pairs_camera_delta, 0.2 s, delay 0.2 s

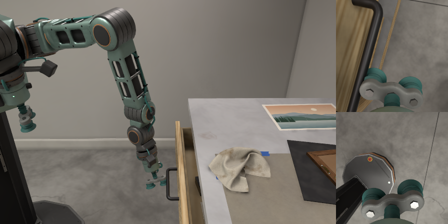R -313 22 666, 9 81 58, 37 51 -78, 40. L -34 245 992, 28 94 20, -96 27 9, 40. Camera 1426, 0 -88 -48

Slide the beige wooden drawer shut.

R: position x=+0 y=+0 z=+0 rotation rx=+0.0 ry=+0.0 rz=+0.0 | L: position x=+76 y=-1 z=+1 rotation rx=+0.0 ry=+0.1 rz=-0.1
